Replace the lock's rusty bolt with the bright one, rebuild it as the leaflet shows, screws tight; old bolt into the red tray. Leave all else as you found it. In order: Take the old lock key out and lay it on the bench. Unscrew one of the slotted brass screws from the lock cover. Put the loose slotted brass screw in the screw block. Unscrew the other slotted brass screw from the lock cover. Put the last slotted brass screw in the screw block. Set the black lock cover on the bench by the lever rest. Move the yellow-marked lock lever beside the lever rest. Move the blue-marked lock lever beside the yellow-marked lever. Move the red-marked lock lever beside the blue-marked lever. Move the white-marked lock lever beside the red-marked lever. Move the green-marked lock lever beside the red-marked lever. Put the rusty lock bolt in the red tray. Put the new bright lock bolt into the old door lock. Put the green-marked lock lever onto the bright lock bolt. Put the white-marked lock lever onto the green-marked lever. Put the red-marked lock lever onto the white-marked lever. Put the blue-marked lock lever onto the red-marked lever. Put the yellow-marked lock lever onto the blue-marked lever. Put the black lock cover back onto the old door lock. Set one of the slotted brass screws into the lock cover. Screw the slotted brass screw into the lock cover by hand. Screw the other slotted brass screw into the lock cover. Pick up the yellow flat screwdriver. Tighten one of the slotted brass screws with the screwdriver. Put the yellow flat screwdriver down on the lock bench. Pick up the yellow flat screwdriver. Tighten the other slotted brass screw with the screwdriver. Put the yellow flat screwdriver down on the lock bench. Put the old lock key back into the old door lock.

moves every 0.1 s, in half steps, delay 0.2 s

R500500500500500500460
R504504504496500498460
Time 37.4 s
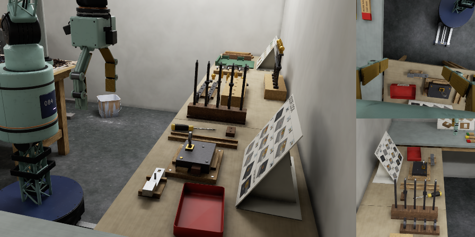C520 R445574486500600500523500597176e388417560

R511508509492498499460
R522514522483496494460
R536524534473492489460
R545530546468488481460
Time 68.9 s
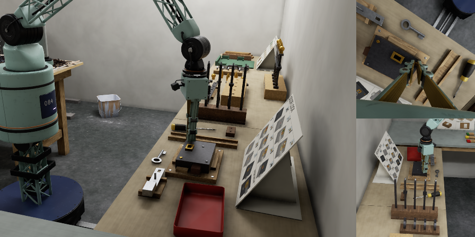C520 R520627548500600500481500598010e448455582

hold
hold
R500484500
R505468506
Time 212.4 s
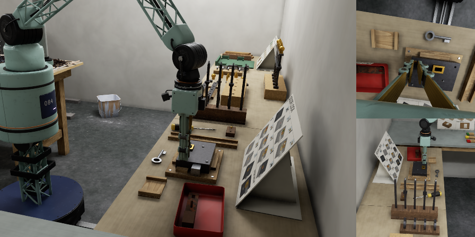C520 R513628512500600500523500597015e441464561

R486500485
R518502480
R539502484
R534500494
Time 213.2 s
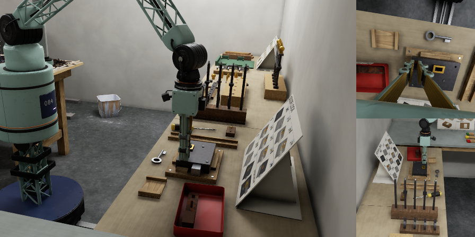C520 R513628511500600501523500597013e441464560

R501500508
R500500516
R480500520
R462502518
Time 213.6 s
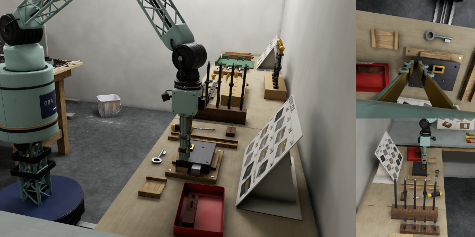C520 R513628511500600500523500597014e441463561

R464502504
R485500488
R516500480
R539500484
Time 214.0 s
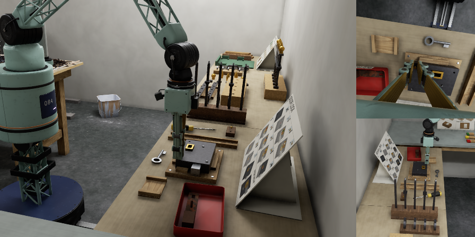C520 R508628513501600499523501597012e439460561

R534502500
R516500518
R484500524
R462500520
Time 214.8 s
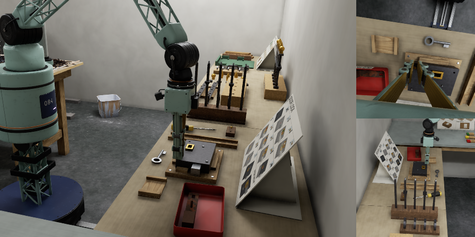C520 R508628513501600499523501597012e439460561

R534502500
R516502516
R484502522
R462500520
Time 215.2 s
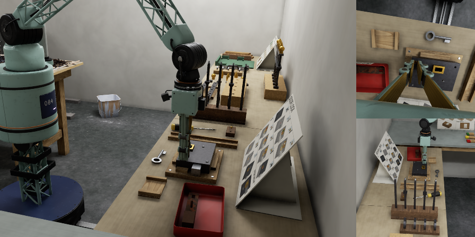C520 R513628511500600501523500597013e441464560

R464500504
R485500488
R516500480
R537500484
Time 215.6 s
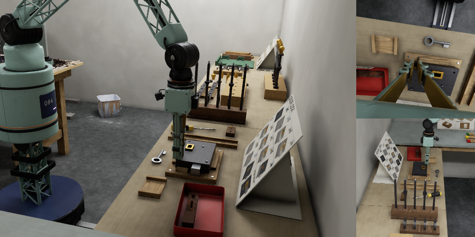C520 R508628513501600499523501597012e439460561

R536504500
R516502516
R484500524
R462502520
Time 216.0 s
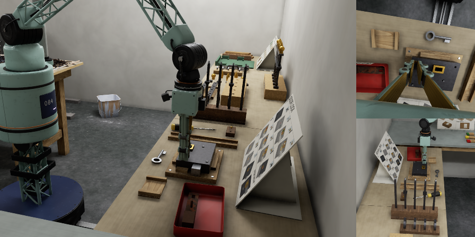C520 R513628511500600501523499597013e441464560

R464502504
R482502486
R514502480
R539502484
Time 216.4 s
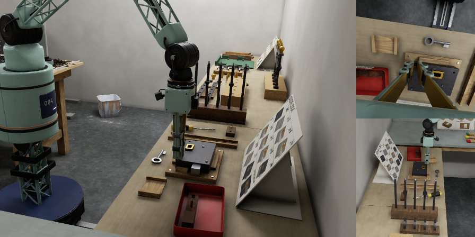C520 R508628513501600499523501597012e439460561

R536502500
R516500516
R484502524
R462502520
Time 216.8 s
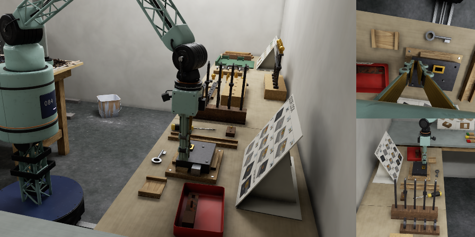C520 R513628511499600501523499597013e441464560

R465500510
R486500499
R513500493
R531498491
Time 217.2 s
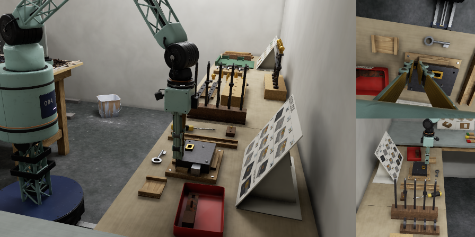C520 R508628513501600499523501597013e439459561

R526498495
hold
hold
hold
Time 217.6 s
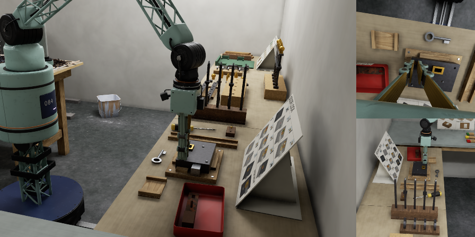C520 R512628512500600500523500597012e441463561

hold
hold
R504502498
R510504497
R511506505
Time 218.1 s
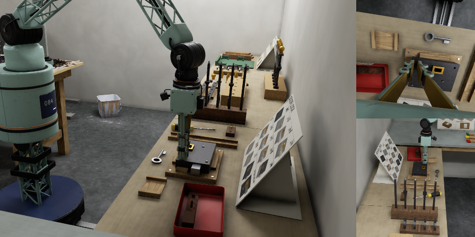C520 R512627512500600500523500597012e441462561

R501504512
R480502516
R461502516
R464502504
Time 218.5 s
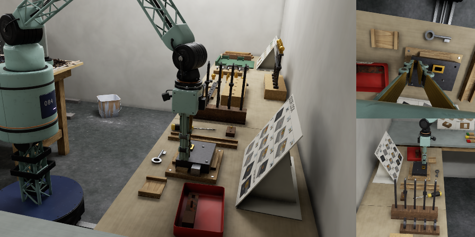C520 R513628512500600500523500597014e441463561

R483502488
R514502480
R539500484
R536502500
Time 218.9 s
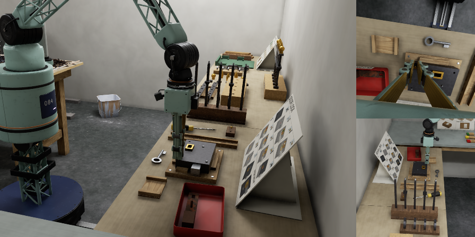C520 R508628512501600500523500597013e439460561

R516500516
R484500524
R464500520
R464500504
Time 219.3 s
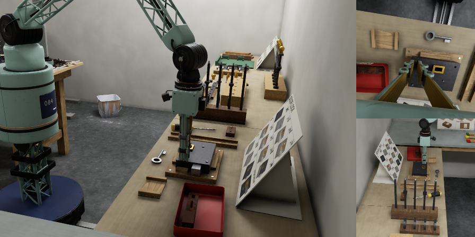C520 R513628511500600500523500597014e441464561

R483500488
R514500480
R538500482
R533500492
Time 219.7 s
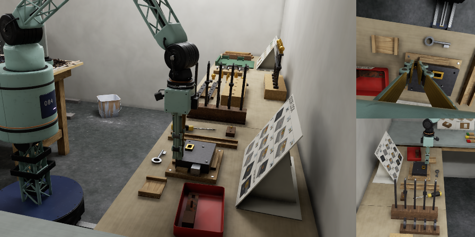C520 R508628512501600500523500597013e439460561

R517500504
R501498508
R493496507
hold
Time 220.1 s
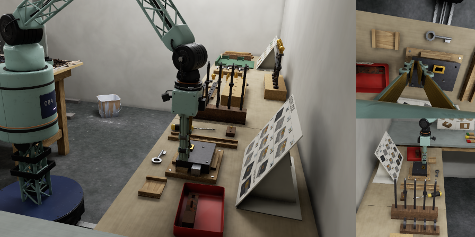C520 R513628511500600501523499597012e441464560

hold
hold
hold
R500502500500500500508
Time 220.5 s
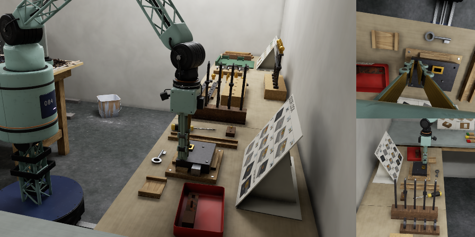C520 R512627512500600500523500597012e441462561

hold
hold
hold
R500490500
R500472500
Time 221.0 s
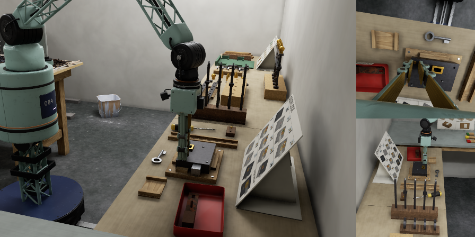C520 R512627512500600500523500597020e441462561

R510464519
R531470551
R551484579
R558494592
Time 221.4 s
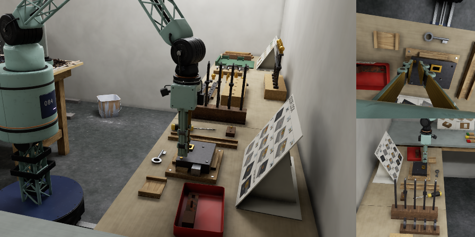C520 R513623513501600500523500597020e440459563

R558500596
R561500598
R561500598
R558500596
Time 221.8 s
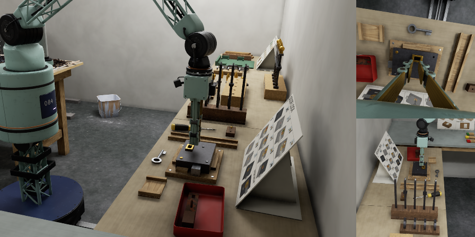C520 R524621532500600499523501597020e446458575

R558502596
R560500596
R560500596
R558500596
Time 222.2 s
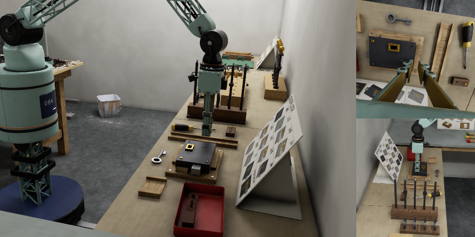C520 R537621553500600499523501597020e454460588

R560500596
R558500596
R560502596
R560500596
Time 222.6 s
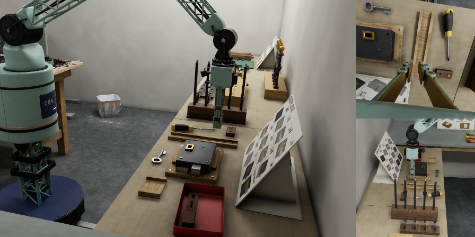C520 R550621574500600499523501597020e461464601

R560502596
R558508596
R551522583
R537542561
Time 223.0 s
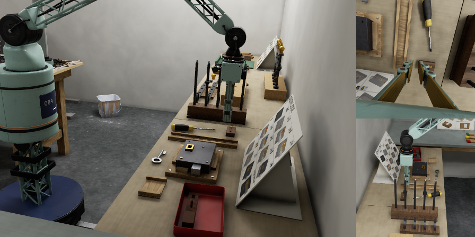C520 R563621595499600499523501597020e467471614

R521548532
R509540513
R502524502
R500516500
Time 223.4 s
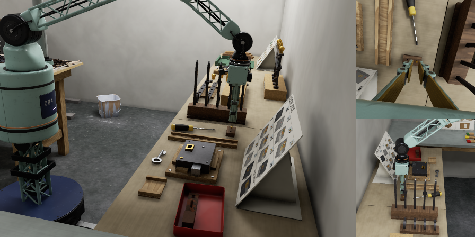C520 R572628608499600499523501597020e473481622

hold
R500502498
hold
hold
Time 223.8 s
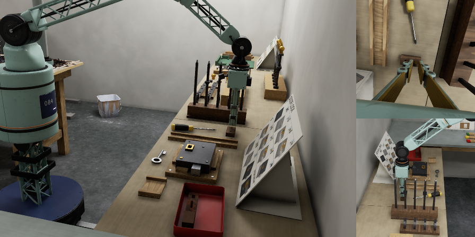C520 R572632609500600500523500597020e474482622

hold
R500512500
R500522500
R502526500
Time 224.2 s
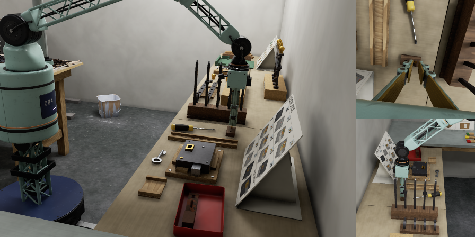C520 R572632609500600500523500597020e474482621

R502516500
hold
hold
hold
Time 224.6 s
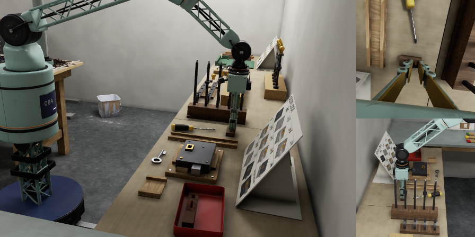C520 R572636609500600500523500597020e475485621

R500500500500500500480
hold
hold
hold
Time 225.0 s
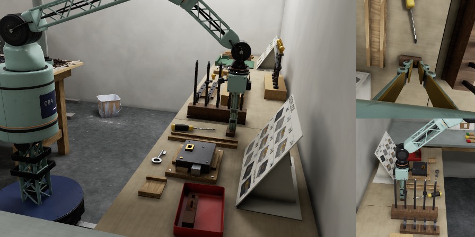C520 R572636609500600500523500597015e475485621

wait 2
R500492500
R500476500
R495450494
R489422487
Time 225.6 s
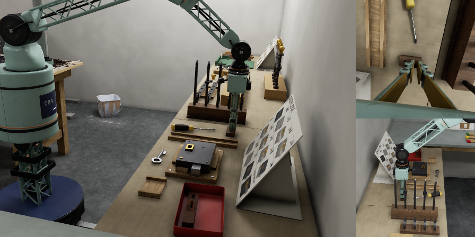C520 R572636609500600500523500597010e475485621

R471420469
R452440445
R438470426
R431488417502500504500
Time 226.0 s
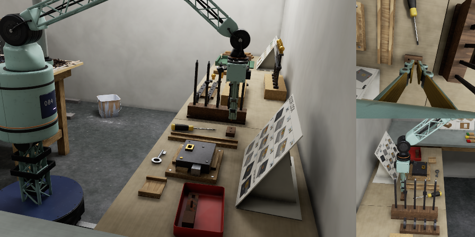C520 R569622605501600499523500597010e470473620

R429498415
R427502415
R427500415
R429498415
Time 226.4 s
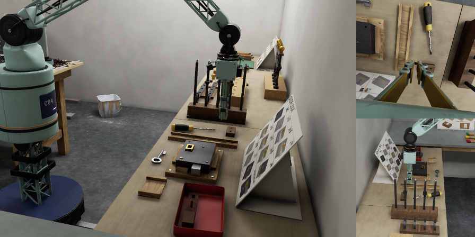C520 R555618588501600501523499597010e462462609

R429500417
R429500417
R429500417
R429500417
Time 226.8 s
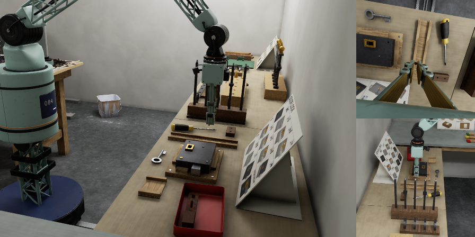C520 R540618570501600501523499597010e454455597

R436506426
R450512441
R470520463
R486522483
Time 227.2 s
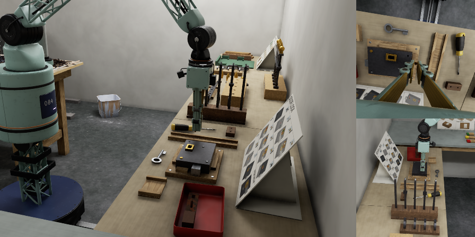C520 R525618553501600501523498597010e447451586

R498516496
R500510500
hold
hold
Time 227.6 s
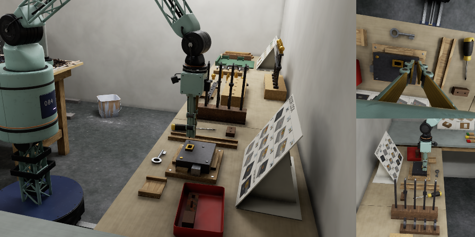C520 R520622548500600501523499597010e446453583

hold
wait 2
R502502498
R502504498
R502508498500500498500
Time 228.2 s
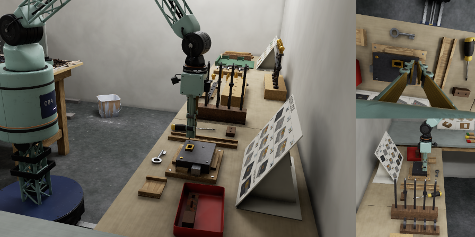C520 R520623548500600500523500597010e447453583

R500508498
R500508498502502498500
R500510498
R500510498
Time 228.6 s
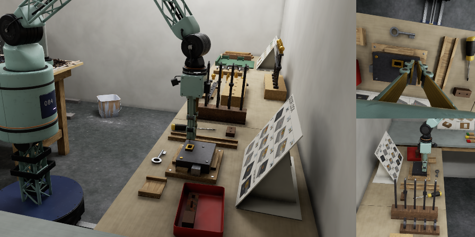C520 R521624547501600500523499597010e447454582

R500510500
R500508502
R500510502
R500508500
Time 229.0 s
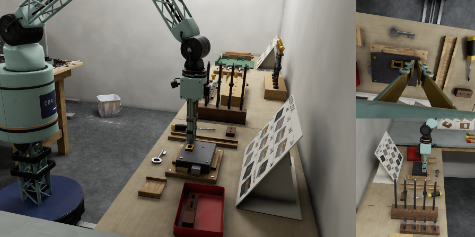C520 R521626547501600501524498597010e447455581

hold
R500500500
hold
hold
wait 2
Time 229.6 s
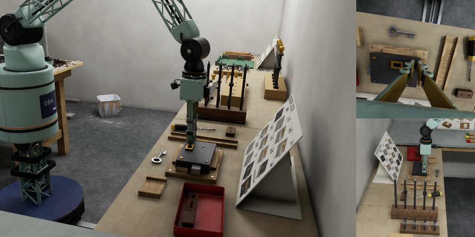C520 R521627547501600501524499597010e448456581

hold
R500500500500500500510
hold
R502500500
R508500499498500502500
R510500501
R509502507498498502492
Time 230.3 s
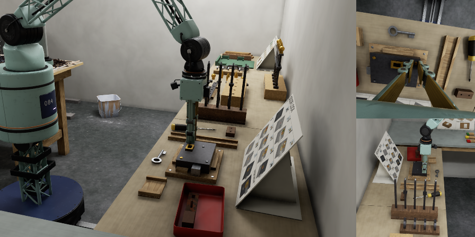C520 R521627547501600501524498597020e448456581

R497500512
R475500515
R459500510
R466498498
